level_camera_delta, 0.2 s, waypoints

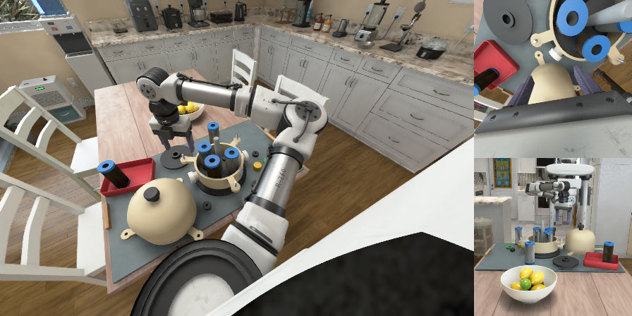R -205 401 399, -1 100 1, 99 1 -11, 79. Base. Head -27 49. Camera 653, 0 75 66, 100 0 0

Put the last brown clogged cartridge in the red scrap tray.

R554492500500500499500 B500500500 E500500
